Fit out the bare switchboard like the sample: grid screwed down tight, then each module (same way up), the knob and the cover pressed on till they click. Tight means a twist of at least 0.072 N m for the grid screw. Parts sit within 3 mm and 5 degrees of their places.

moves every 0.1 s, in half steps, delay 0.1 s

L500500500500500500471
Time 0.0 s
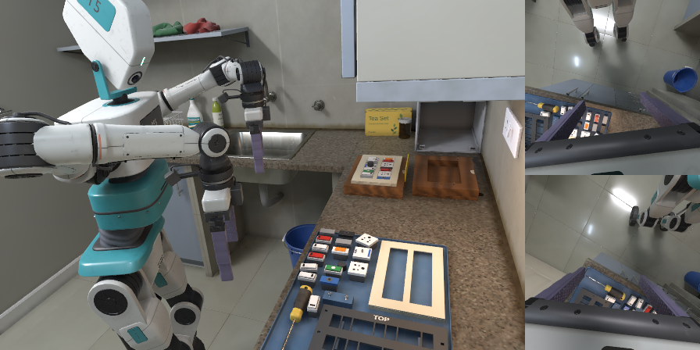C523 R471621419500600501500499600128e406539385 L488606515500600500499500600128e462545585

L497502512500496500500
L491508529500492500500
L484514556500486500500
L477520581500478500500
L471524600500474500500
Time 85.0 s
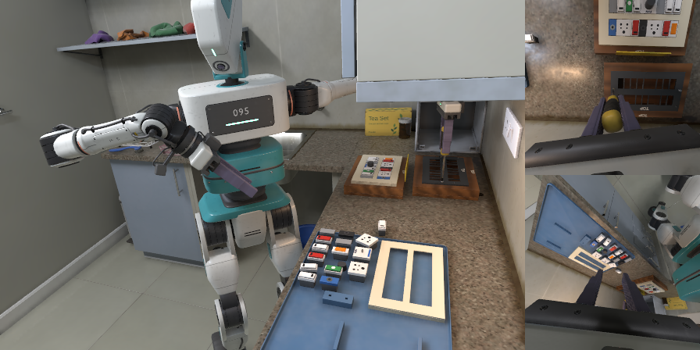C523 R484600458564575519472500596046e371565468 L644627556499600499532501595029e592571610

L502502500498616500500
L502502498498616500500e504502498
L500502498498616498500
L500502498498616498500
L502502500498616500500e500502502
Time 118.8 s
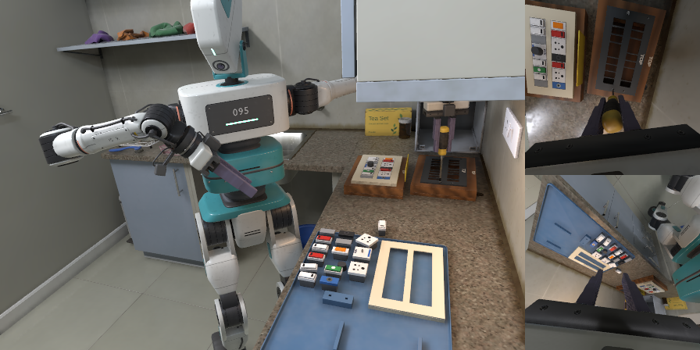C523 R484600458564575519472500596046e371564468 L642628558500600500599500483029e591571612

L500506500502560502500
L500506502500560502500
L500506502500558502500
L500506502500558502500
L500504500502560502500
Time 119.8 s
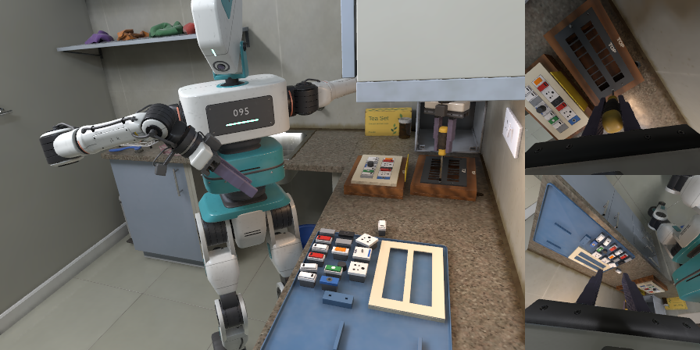C523 R484600458564575519472500596046e371564468 L643628558500600500565500424029e591571612

hold
L500502500500504500500
L500504500500506500500
hold
hold
hold
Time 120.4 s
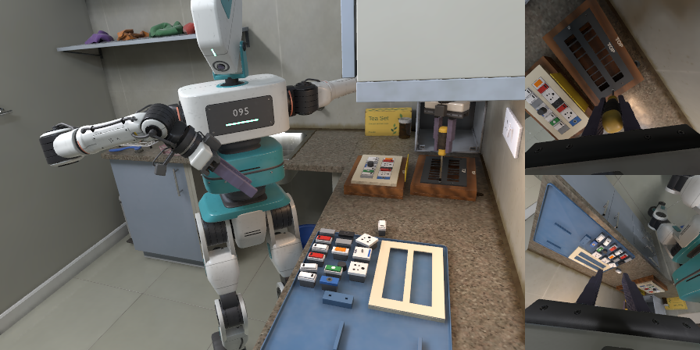C523 R484600458564575519472500596046e371564468 L643628558500600500562500422029e592570612

L500504500500508500500
L500504500500516500500
L500504500500518502500
L502504500500518502500
L500504500500520500500
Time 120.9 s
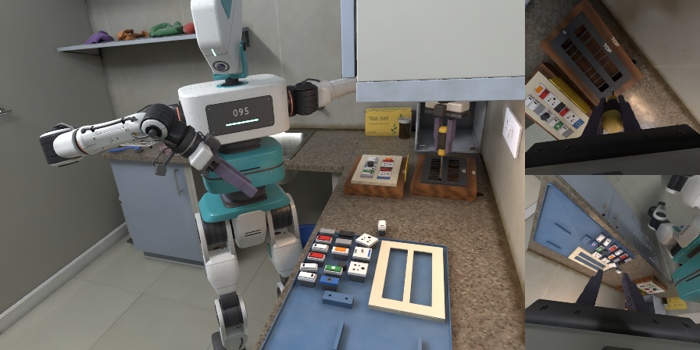C523 R484600458564575519472500596046e371564468 L643628558500600500555500417029e592570612

L500500500500498500500
hold
hold
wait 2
L500498500
L500494500
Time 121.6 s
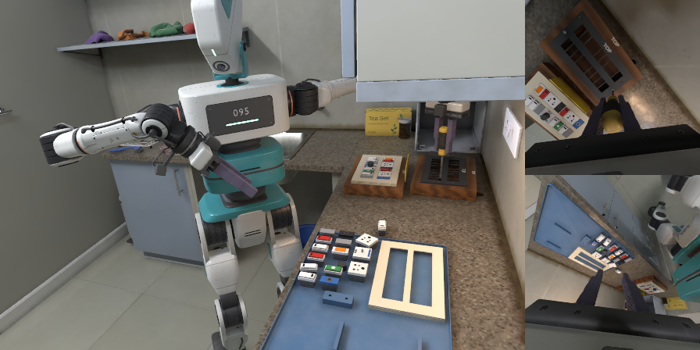C523 R484600458564575519472500596046e371564468 L643628558500600500556500417029e592570612

L500494500500502500500
L500496500
L500498500500500500500
L500498500500496500500
hold
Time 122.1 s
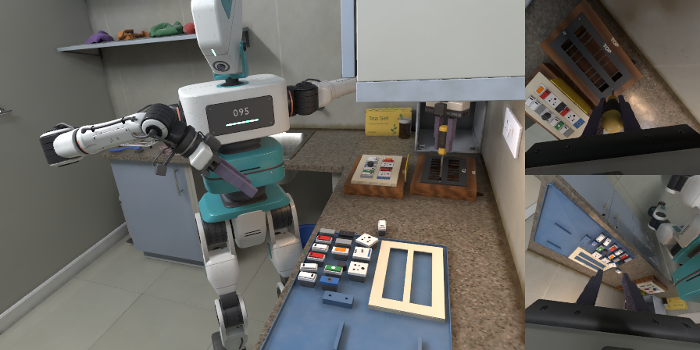C523 R484600458564575519472500596046e371564468 L643627558500600500555500417029e592570612

L500498500500502500500
hold
hold
L500492500
L500482500500498500500
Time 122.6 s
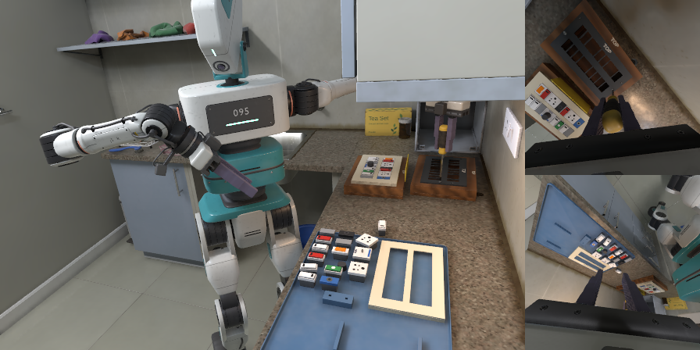C523 R484600458564575519472500596046e371564468 L643626558500600500555500417029e592570611

L500476502500492500500
L503478508500478500500
L508486519500448500500
L513496529500420500500e497506506
L516500534500404500500
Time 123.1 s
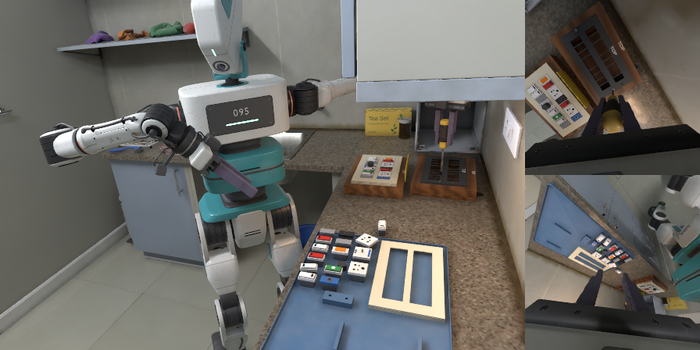C523 R484600458564575519472500596046e371564468 L644622561500600500577500437029e591570612

L518500536502396500500
L518500536502394500500
L518500536500394498500
L518500536500394498500e493502509
L517500538500394500500e495504507
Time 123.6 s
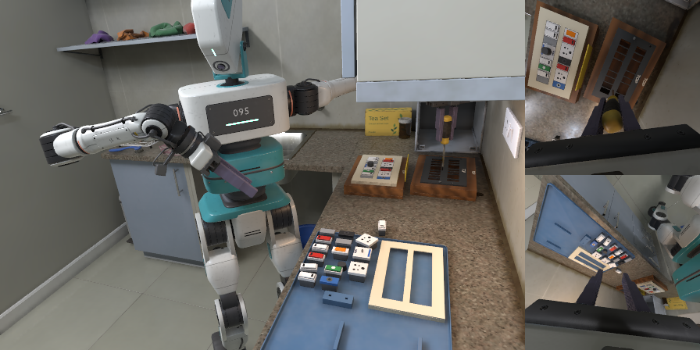C523 R484600458564575519472500596046e371564468 L649622570500600500598500521029e590569614

L516500536500394500500e496502504
L518500536500394500500e498500502
L518500536500394500500e498500502
L516500536502394498500e496500504
L518502536502394498500e496502502
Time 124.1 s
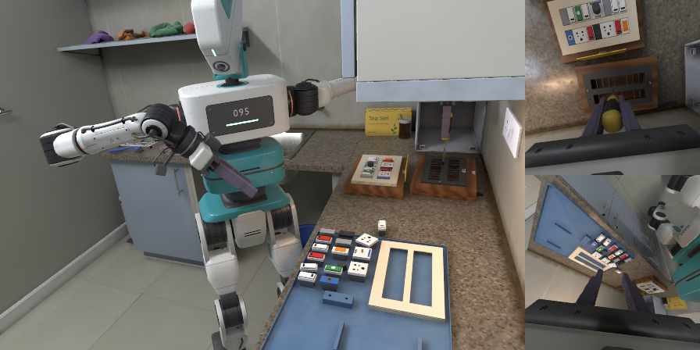C523 R484600458564575519472500596046e371564468 L654622581500600500522500597029e589570615

L518500536500394498500
L518498536500394500500
L518500536500394500500
L518502536500396498500
L516500536500396498500
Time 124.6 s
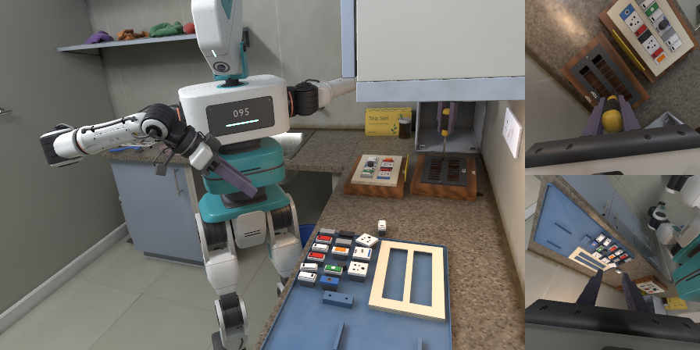C523 R484600458564575519472500596046e371565468 L659622591500600501436499577029e589570614

L516498536500394498500
L518500536500394498500
L518500536500394498500
L518500536500394498500
L518500536500394498500
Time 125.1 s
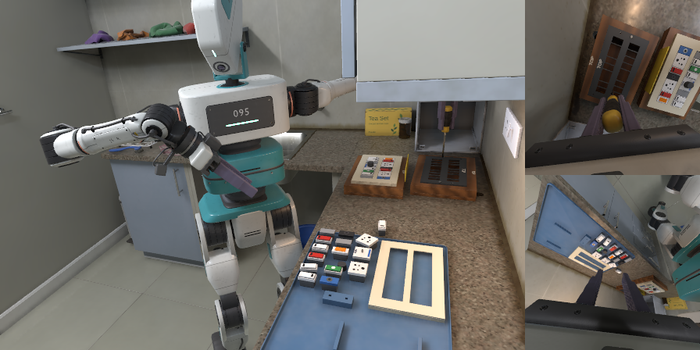C523 R484600458564575519472500596046e371565468 L664622601500600501401500485029e591569613

L518500536500396498500
L516500534502402498500
L516500530502412498500
L513500523500434500500
L508500513500458500500
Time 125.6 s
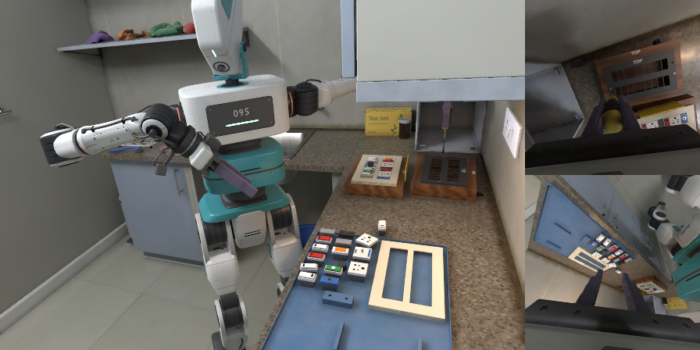C523 R484600458564575519472500596046e371565468 L668623611501600501461501408029e595568607

L503500508502478500500
hold
hold
hold
hold
L500512498498500500500
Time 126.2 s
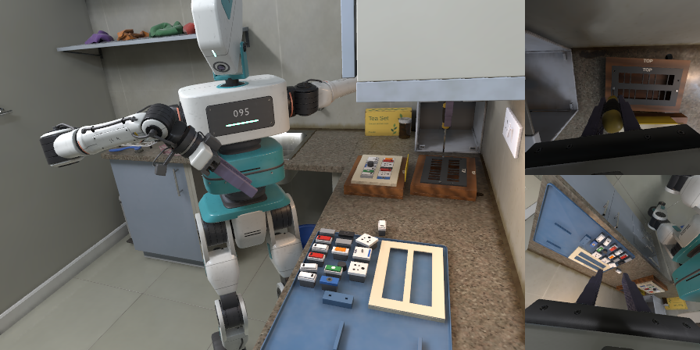C523 R484600458564575519472500596046e371565468 L669623613500600501475501403029e595568606

L500522496
L500522498498500498500
L500518498498508498500
L500510498500550500500
L502508498500592500500
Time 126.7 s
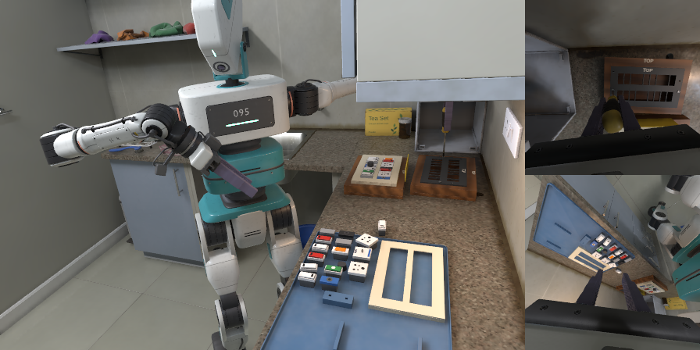C523 R484600458564575519472500596046e371565468 L669627612501600500472500404029e594570608

L502508498500610500500
L500508498500616500500
L500508500500616500500
L502508500500616500500
L502508500500616500500
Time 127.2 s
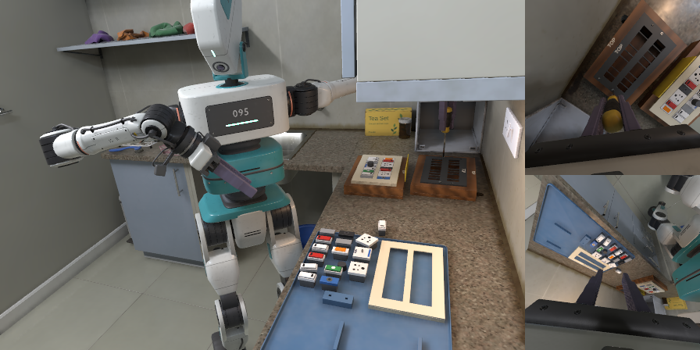C523 R484600458564575519472500596046e371565468 L669627611501600499404501471029e594570608

L502508500500616500500
L502508500500616500500
L502508500500616500500
L500508500500616498500
L500508502500616498500
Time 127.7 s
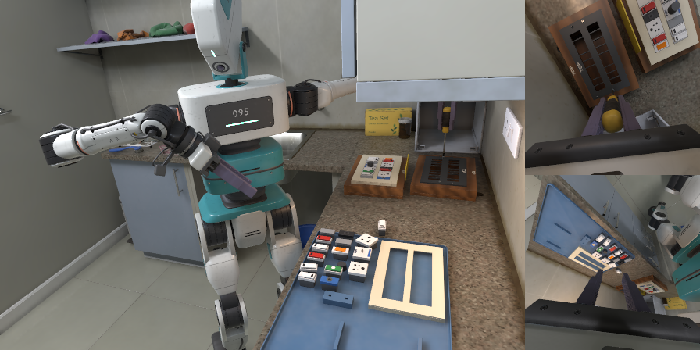C523 R484600458564575519472500596046e371565468 L668627611500600499431501573029e594569607

L502508502500616500500
L504508500500616500500
L504508500500616500500
L504508502500616498500
L504508502498616498500
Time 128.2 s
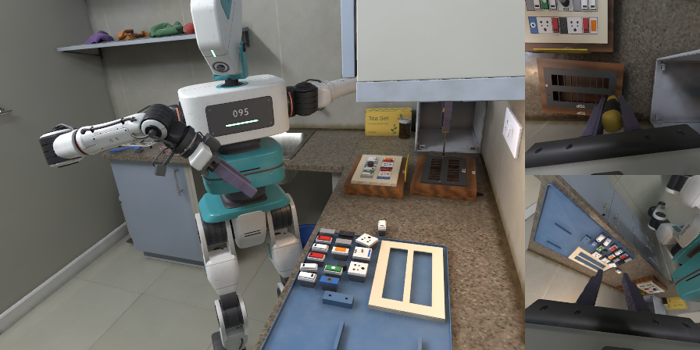C523 R484600458564575519472500596046e371565468 L668627612499600500534501594029e594569607

L504508502498616500500
L504508500500616500500
L504508498500616500500
L504508500498616500500
L504508500498616500500
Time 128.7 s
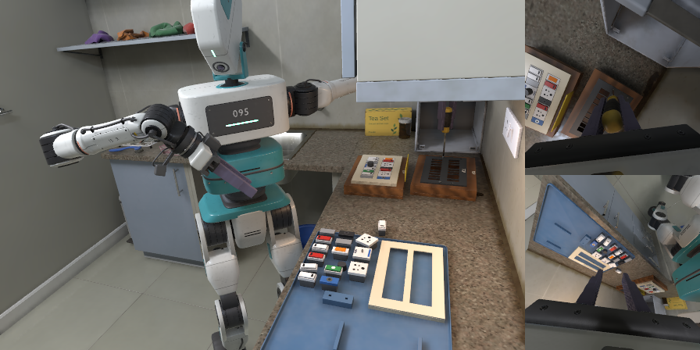C523 R484600458564575519472500596046e371565468 L668627612499600501599501513029e594569607

L504508498498616500500
L504506498500616500500
L504506498500614500500
L502506498498606500500
L502506500498566500500
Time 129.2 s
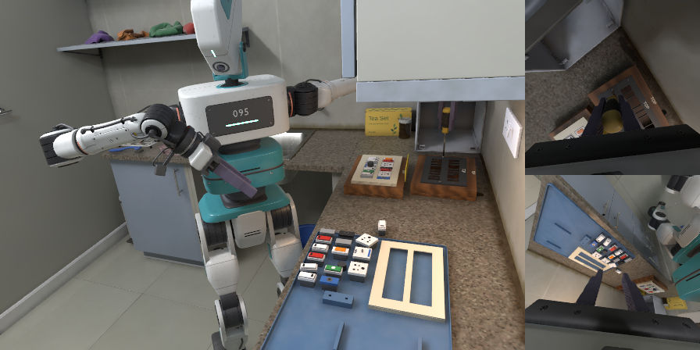C523 R484600458564575519472500596046e371565468 L669627612500600501556501417029e594568607

L502506500498524500500
hold
hold
L502496498
L502486498500492500500
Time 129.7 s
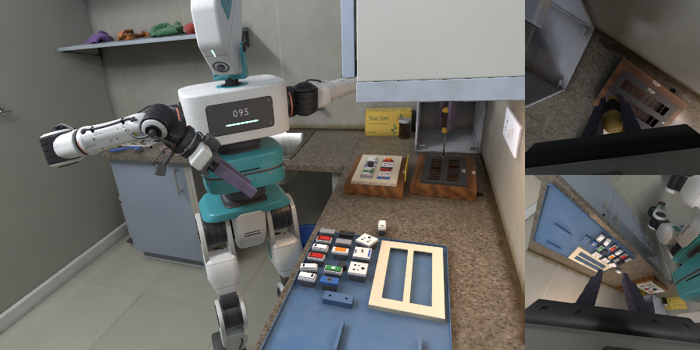C523 R484600458564575519472500596046e371565468 L669627612501600500530500404029e594568607

L500486500500450500500
L496494502500406500500
L498500500500390500500
L498500500500386502500
L498500500498384502500
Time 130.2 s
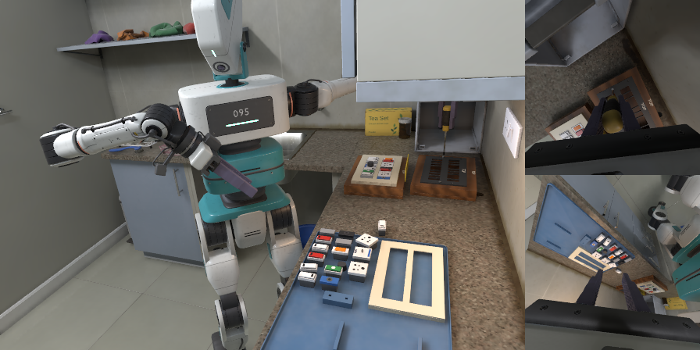C523 R484600458564575519472500596046e371565468 L669625612500600501578500437029e594568607

L498500500500386500500
L498500500500386500500
L498500498500384500500
L498500498500384502500
L498500498498386502500
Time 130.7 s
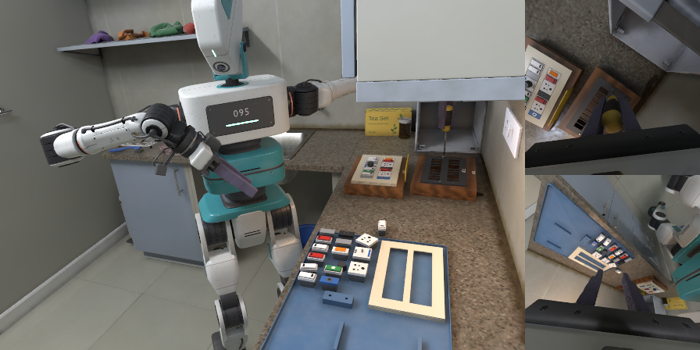C523 R484600458564575519472500596046e371565468 L668625612500600500591500542029e594569607

L500500496498386500500
L500500498500384500500
L500500498500384502500
L500502498500384502500
L502502498500386500500
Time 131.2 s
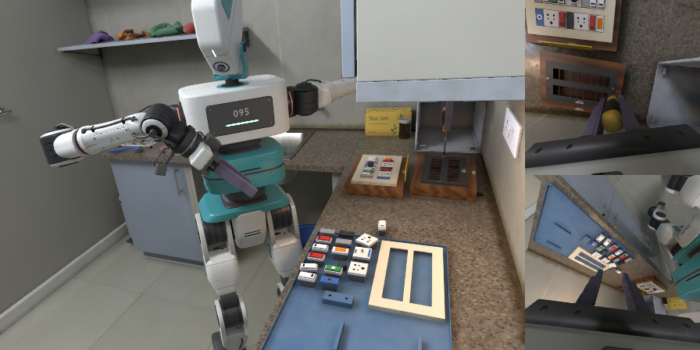C523 R484600458564575519472500596046e371565468 L668626612499600499503501600029e595569607

L502500498500386500500
L500500500498384500500
L502500500498384500500e495498505
L502500500500384500500
L502500502500384502500
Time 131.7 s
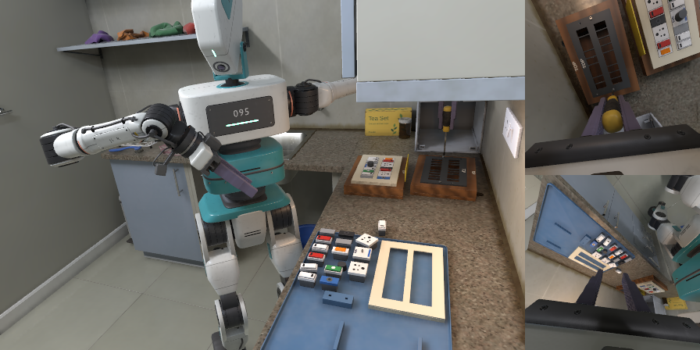C523 R484600458564575519472500596046e371565468 L669626611501600498412501547029e594570608

L502502502498386500500
L502504500500394500500
L500506500500434500500
L500508500500486500500
L500506500500546498500
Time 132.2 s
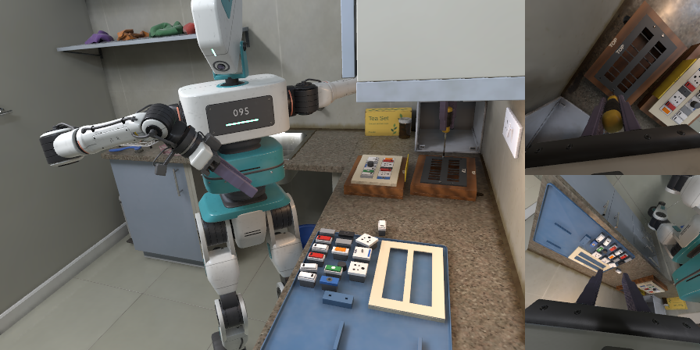C523 R484600458564575519472500596046e371564468 L669627612501600499410500456029e594571608

L500506500500592498500
L500504500500612500500
L500504500502616500500
L500504500502618498500
L500504500500618498500
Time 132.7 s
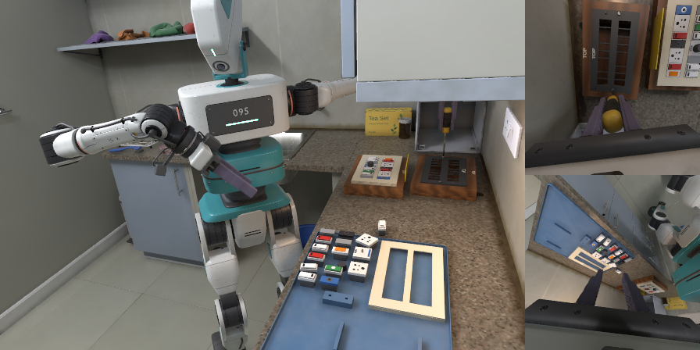C523 R484600458564575519472500596046e371564468 L668627611500600499406501533029e594571608

L502504502500616500500
L502504500500616500500
L502504500500618498500
L502504502500618498500
L502504502500616498500
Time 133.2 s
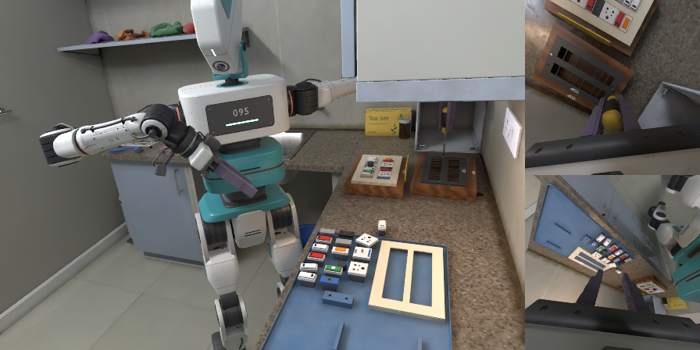C523 R484600458564575519472500596046e371564468 L668627612499600499488501599029e594570608

L502504500500616498500
L504504500500618498500
L504504500498618498500
L504504500498618500500
L504504500500618500500
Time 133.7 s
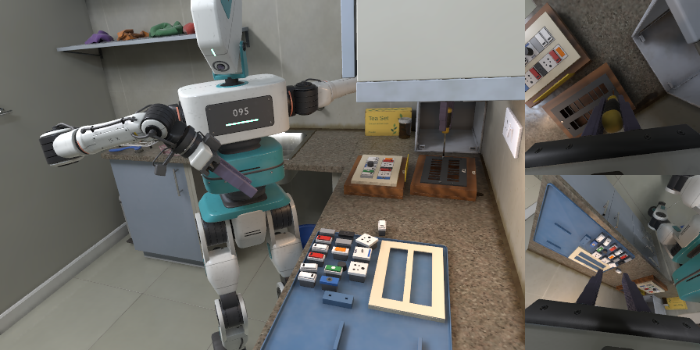C523 R484600458564575519472500596046e371564468 L668627612499600500583501555029e594569608

L504504500500616498500
L504504500498616498500
L504506500498618500500
L504506498500618500500
L504506498500618500500
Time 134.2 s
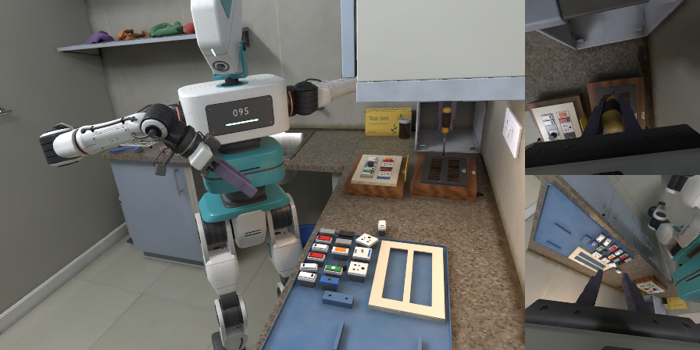C523 R484600458564575519472500596046e371564468 L669627613500600501586500450029e594569607

L504506498498608500500
L502506498498568500500
hold
hold
hold
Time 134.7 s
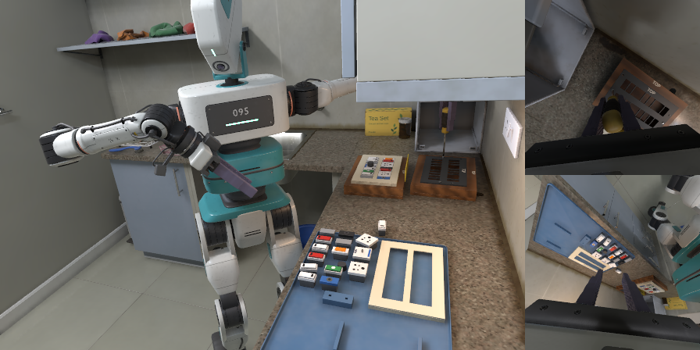C523 R484600458564575519472500596046e371564468 L669627612501600501530500405029e594569608

L502496498
L500488498498492500500
L500486500500452500500
L498492502500408500500
L498500500500388500500
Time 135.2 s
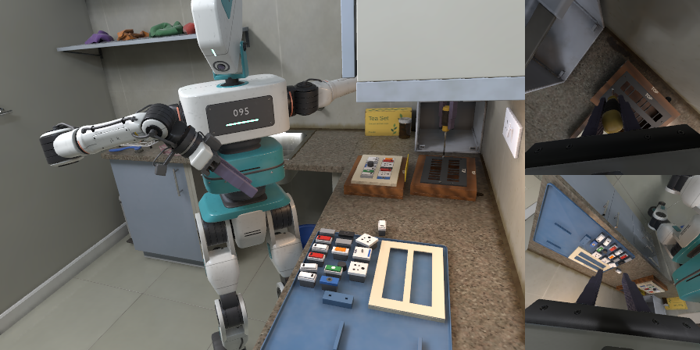C523 R484600458564575519472500596046e371564468 L669625612500600500553500415029e594568607

L498502502500386502500
L496500502500386502500
L496500498500384502500
L498500498500384500500
L500500498500386500500
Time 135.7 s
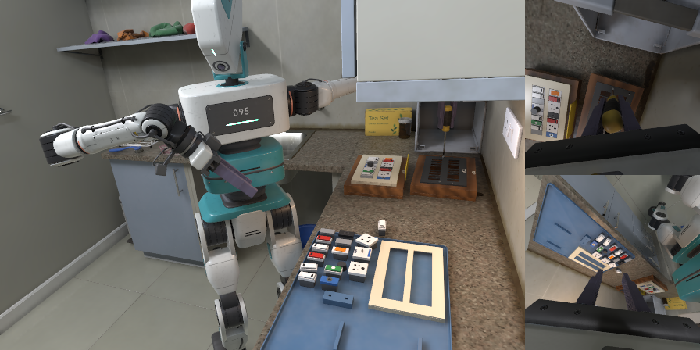C523 R484600458564575519472500596046e371564468 L668626612499600500599501510029e595568607

L498500498500386500500
L498500498498384500500
L500500498498384502500
L500500498498384502500
L500502498500386502500
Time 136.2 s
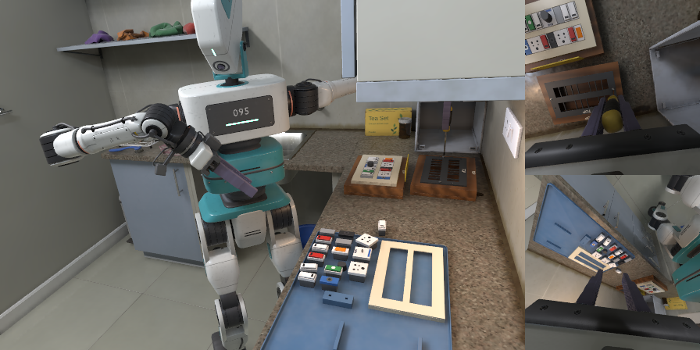C523 R484600458564575519472500596046e371564468 L668626612499600499535502593029e595569607

L500500498500386500500
L500500498500384500500
L502500500500384500500
L502500498498384502500
L502500498498384500500e500496502
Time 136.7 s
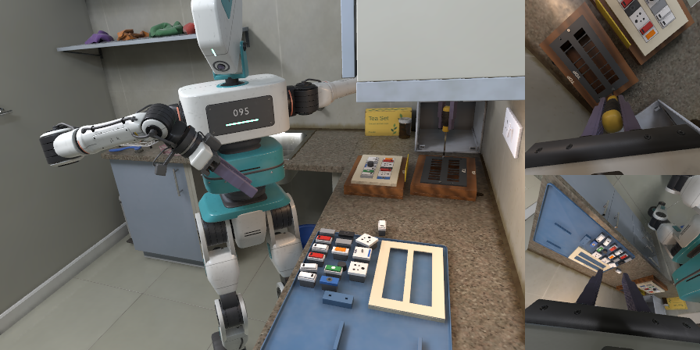C523 R484600458564575519472500596046e371564468 L669626611500600498424501565029e595571607

L502500500500386500500
L502500502500386500500
L502502500500384500500
L502504500500392500500
L500506502500434500500
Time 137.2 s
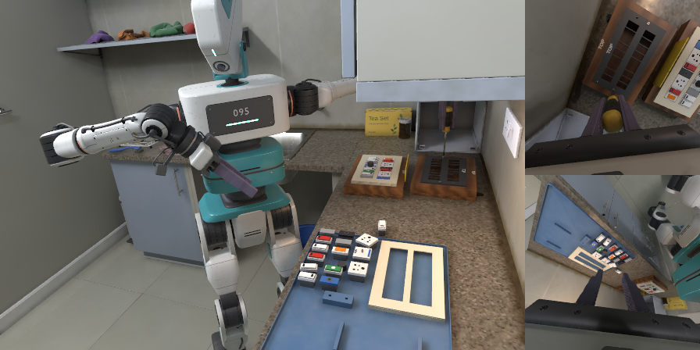C523 R484600458564575519472500596046e371564468 L669627611501600499404501473029e594570608

L500508502500486500500
L500508500500546500500
L500506500500594500500
L500504500500612500500
L500504500500616498500
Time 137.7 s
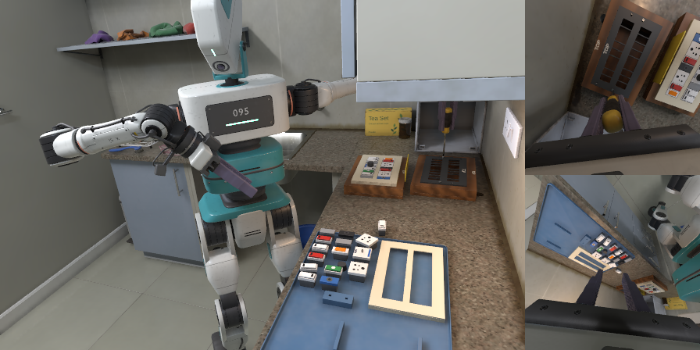C523 R484600458564575519472500596046e371564468 L669627611500600499400500501029e594571608

L500504500500616498500
L500504500500616498500
L502504500500618498500
L502504500500618498500
L502504500502618498500
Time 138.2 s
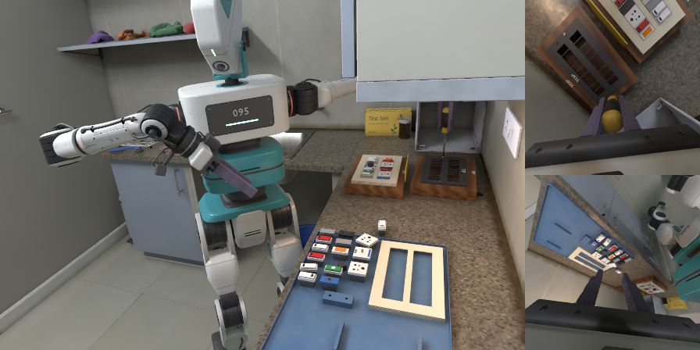C523 R484600458564575519472500596046e371564468 L668627612500600498456501590029e594570608

L502504500500618498500
L502506502500616498500
L502506500500616498500
L504506500500618500500
L504506500500618500500
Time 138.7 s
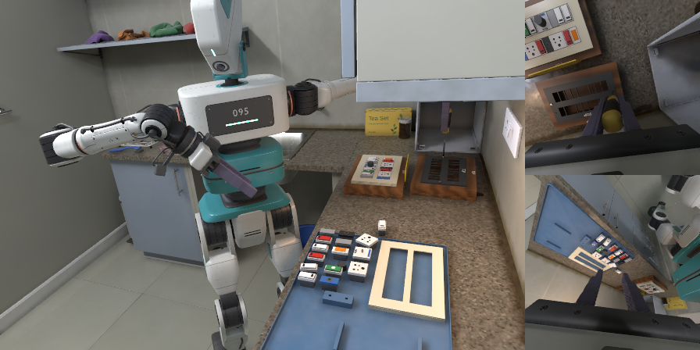C523 R484600458564575519472500596046e371564468 L668627612499600500561501580029e594570608

L504506500500618500500
L504506500498616498500
L504506500498616500500
L504506498500618500500
L504506498500618500500
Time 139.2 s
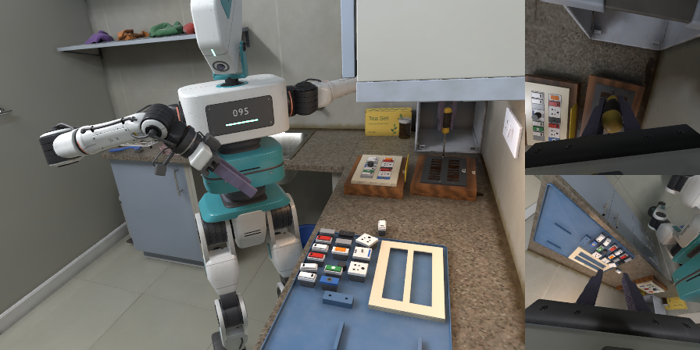C523 R484600458564575519472500596046e371564468 L668628613499600501598501481029e594569607

L504506500498618500500
L504506498498616500500
L502506498500608500500
L502506498500568500500
L502506500498524500500
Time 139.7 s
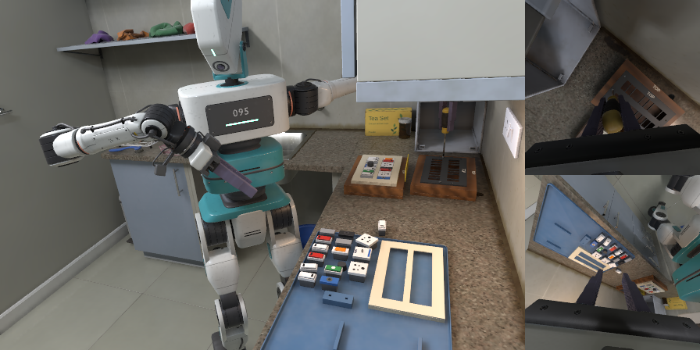C523 R484600458564575519472500596046e371564468 L669628612501600501534501406029e594569607

hold
hold
L500496498
L500488498500492500500
L500488500500452500500
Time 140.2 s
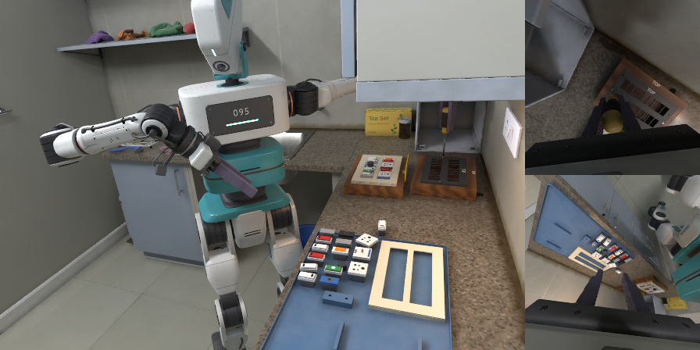C523 R484600458564575519472500596046e371565468 L669627612500600500530500405029e594569607

L498494502500408500500
L498498500498388500500
L498500500498386502500
L498500500500386502500
L498500498502384502500
